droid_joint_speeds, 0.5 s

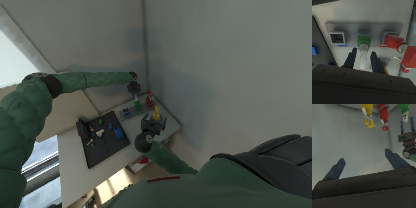R joints -7 13 -44 140 -63 -96 54, 492 -132 348, 77 -52 -36, 56 83 0, 110. L joints 83 14 -110 73 90 -67 -123, 868 -44 210, 0 0 -100, -6 -100 0, 38. Torso joints 945. Base. Camera 139 -23 902, 63 -19 -75, -29 -96 0

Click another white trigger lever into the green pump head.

[0.00, 0.00, 0.00, 0.00, 0.00, 0.00, 0.00, 0.00, 0.15, 0.17, -0.03, 0.24, 0.03, -0.11, 0.52, 1.00, 0.002, 0.000, 0.000, 0.000]
